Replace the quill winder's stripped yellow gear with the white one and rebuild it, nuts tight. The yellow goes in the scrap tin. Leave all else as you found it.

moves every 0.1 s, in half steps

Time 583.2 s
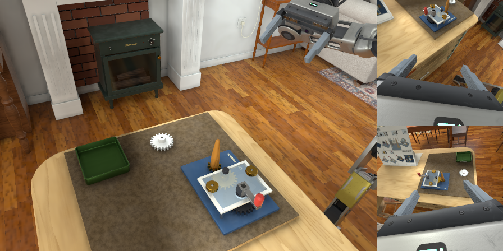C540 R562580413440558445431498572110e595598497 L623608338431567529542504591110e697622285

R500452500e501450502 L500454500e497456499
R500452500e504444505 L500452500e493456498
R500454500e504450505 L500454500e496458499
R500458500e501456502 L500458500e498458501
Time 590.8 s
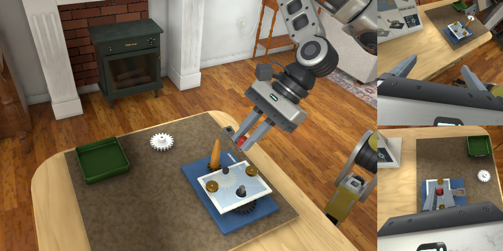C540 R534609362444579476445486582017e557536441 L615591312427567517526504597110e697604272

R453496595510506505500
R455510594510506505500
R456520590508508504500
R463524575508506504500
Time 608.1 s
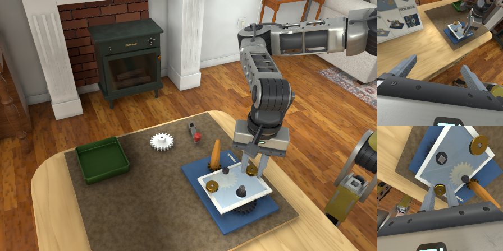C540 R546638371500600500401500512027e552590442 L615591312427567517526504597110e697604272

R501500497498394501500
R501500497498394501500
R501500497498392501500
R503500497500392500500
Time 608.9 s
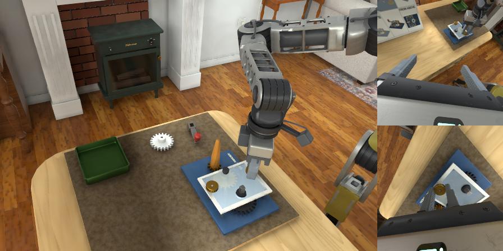C540 R546638370499600500489500401027e551588442 L615591312427567517526504597110e697604272

R504500499499392498500e496486501
R504500499500392500500
R504500499500394500500
R504500499500394500500
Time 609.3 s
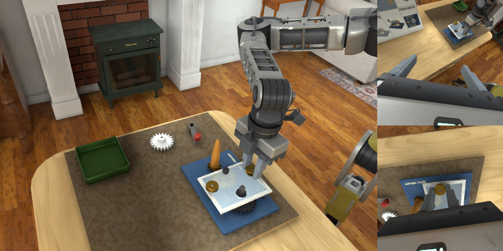C540 R546638370500600500563500422027e551586442 L615591312427567517526504597110e697604272

R504500499500392500500
R502498499500400500500
R503500501500438500500
R503500501500476500500
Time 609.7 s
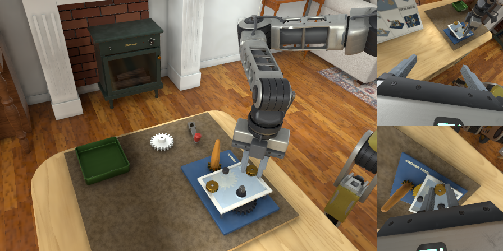C540 R546638370500600500595500469027e551585442 L615591312427567517526504597110e697604272

hold
hold
R502500499502516499510
R502500499502538499500
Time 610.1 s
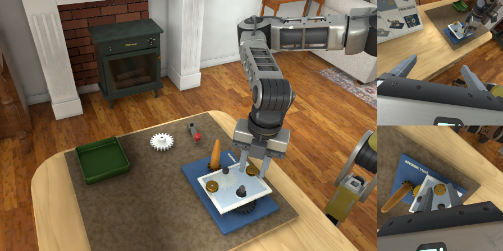C540 R546638370500600500593500463037e551585442 L615591312427567517526504597110e697604272

R500498500500568500500
R501500502500592500500
R501500502500604500500
R500500500500606500500
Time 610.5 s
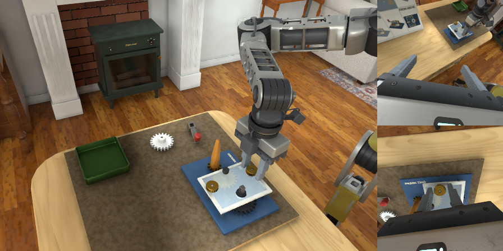C540 R547638370500600500549500413037e551586442 L615591312427567517526504597110e697604272

R500500500500608500500
R500500500500608500500
R500500500500606500500
R499500498500606500500
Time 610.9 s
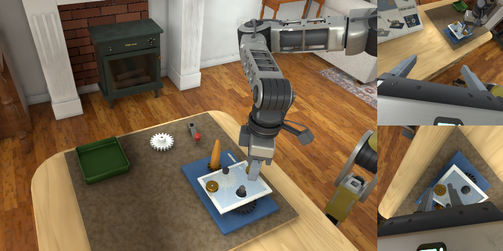C540 R546638370500600500472500404037e551587442 L615591312427567517526504597110e697604272

R500500500500606500500
R500500500500606500500
R500500500500608500500
R500500500500608500500
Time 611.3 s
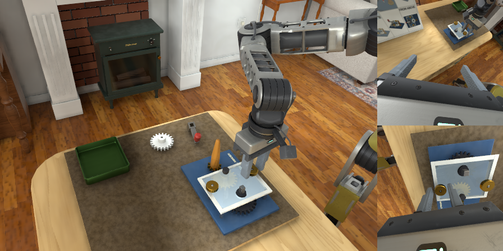C540 R547638370500600500412500453037e551589442 L615591312427567517526504597110e697604272

R500500500500606500500
R500500500500606500500e501500502
R500500500500606500500
R500500500500608500500
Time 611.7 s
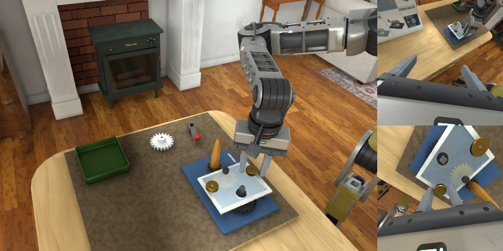C540 R546638370500600500404500530037e552589442 L615591312427567517526504597110e697604272

R500502500500608500500
R500500500500606500500
R500500500500606500500
R500500500500606500500
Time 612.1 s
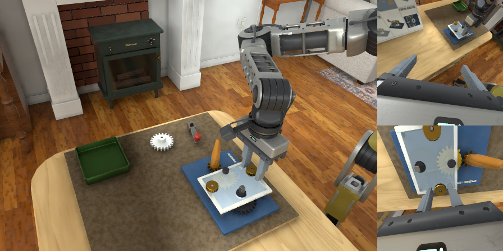C540 R546638370500600500454500589037e552591442 L615591312427567517526504597110e697604272

R500500500500606500500
R500500500500608500500
R500500500500608500500
R500500500500606500500
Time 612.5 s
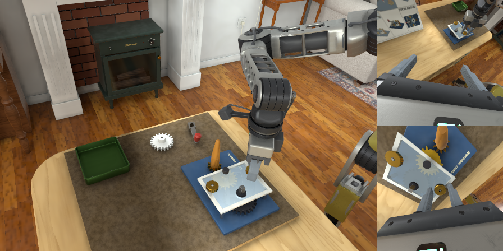C540 R546638370500600500522500597037e553593441 L615591312427567517526504597110e697604272

R500500500500606500500
R500500500500606500500e499500498
R500500500500606500500
R500500500500600500500
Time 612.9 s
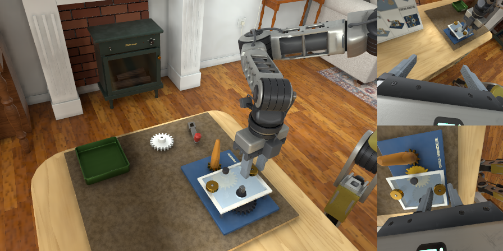C540 R546638370499600500585500553037e553594441 L615591312427567517526504597110e697604272

R500500500499564498500
hold
hold
hold
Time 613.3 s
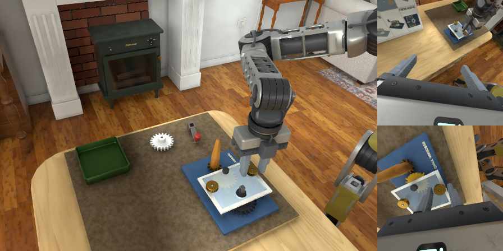C540 R546638370500600500596500527037e553595441 L615591312427567517526504597110e697604272

R500500500500484500464
R500500500500464500500
R500500500500434500500
R502500499500408500500
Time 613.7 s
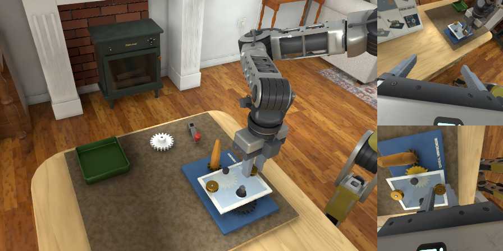C540 R546638370500600500581500559027e553594441 L615591312427567517526504597110e697604272

R502500499501396502500
R500500500501394502500
R500500500500392500500
R500500500500392500500
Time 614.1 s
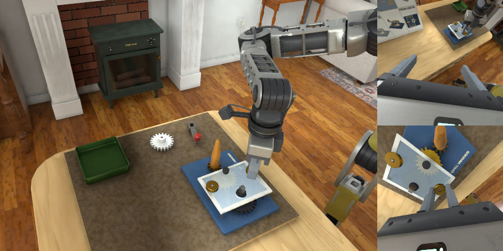C540 R546638370500600500514500599027e552592441 L615591312427567517526504597110e697604272

R500500500500394500500
R500500500500394500500
R499500498500392500500
R501500497500392500500
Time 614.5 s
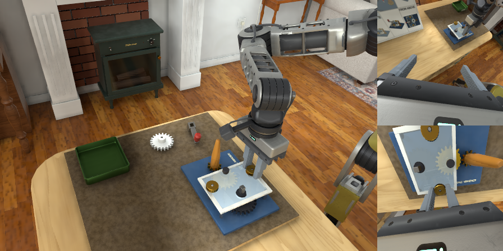C540 R546638370500600500439500579027e552591442 L615591312427567517526504597110e697604272

R501500497500394500500
R501500497500394500500
R501500497500392500500
R501500497500392500500
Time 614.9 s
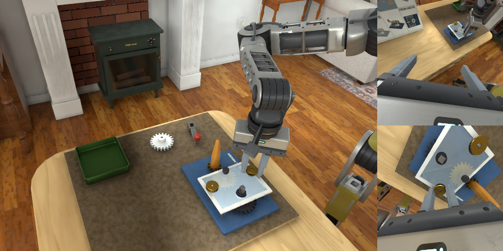C540 R546638370500600500401500512027e552590442 L615591312427567517526504597110e697604272

R501500497498392501500
R501500497498394501500
R501500497500394500500
R501498497500392500500
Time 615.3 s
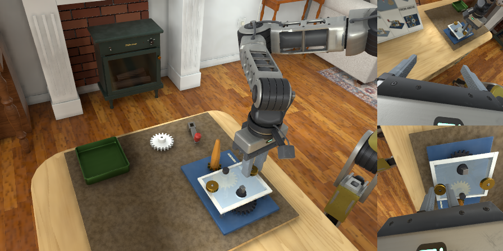C540 R546638370500600500421500438027e551588442 L615591312427567517526504597110e697604272

R501498497500392500500
R503498497500392500500
R504498499500392500500
R504498499500392500500
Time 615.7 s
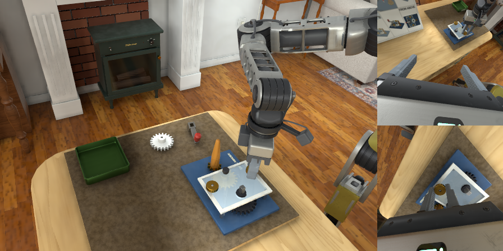C540 R546638370500600500490500401027e551587442 L615591312427567517526504597110e697604272

R504498499500394500500
R504498499500394500500
R502498499499392498500
R502498499499392498500
